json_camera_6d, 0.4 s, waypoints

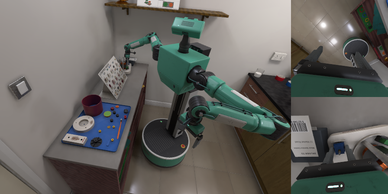R -235 -461 1857, -6 77 63, 2 64 -77, 39. L 205 200 705, -6 77 63, -53 -56 64, 110. Base. Camera 900, 7 -77 -63
{"right": {"position": [-0.235, -0.461, 1.857], "rotation": [0.998, 0.036, 0.052, 0.017, 0.635, -0.772], "gripper": 0.039}, "left": {"position": [0.205, 0.200, 0.705], "rotation": [-0.848, 0.292, -0.443, -0.527, -0.563, 0.636], "gripper": 0.110}, "base": [0.000, 0.000, 0.000]}

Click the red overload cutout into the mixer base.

{"right": {"position": [-0.228, -0.556, 1.766], "rotation": [0.997, 0.015, 0.079, 0.051, 0.638, -0.769], "gripper": 0.039}, "left": {"position": [0.206, 0.201, 0.705], "rotation": [-0.847, 0.292, -0.444, -0.527, -0.564, 0.636], "gripper": 0.110}, "base": [0.000, 0.000, 0.000]}
